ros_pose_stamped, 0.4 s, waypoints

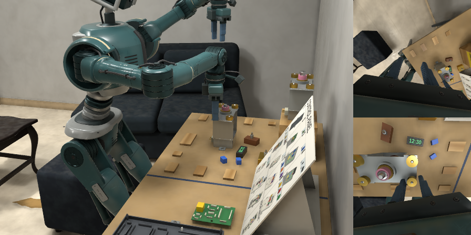R 439 -80 138, 1 0 -100, 22 -97 0, 33. L 378 290 340, -1 1 -100, 70 -71 -1, 49. Base. Camera 686 -1379 649, -27 89 -37, 96 28 -3
right_pose: {position: {x: 0.4388, y: -0.0800, z: 0.1378}, orientation: {x: -0.994, y: -0.113, z: -0.003, w: 0.001}}
right_gripper: {position: 0.0335}
left_pose: {position: {x: 0.3779, y: 0.2896, z: 0.3398}, orientation: {x: -0.926, y: -0.378, z: 0.002, w: 0.006}}
left_gripper: {position: 0.0492}
base: {forward: 0.0000, left: 0.0000, turn_left: 0.000}

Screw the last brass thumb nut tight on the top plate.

right_pose: {position: {x: 0.4385, y: -0.0795, z: 0.1385}, orientation: {x: -0.970, y: 0.243, z: -0.002, w: 0.003}}
right_gripper: {position: 0.0000}
left_pose: {position: {x: 0.3779, y: 0.2898, z: 0.3391}, orientation: {x: -0.926, y: -0.379, z: 0.002, w: 0.007}}
base: {forward: -0.0003, left: -0.0006, turn_left: 0.000}
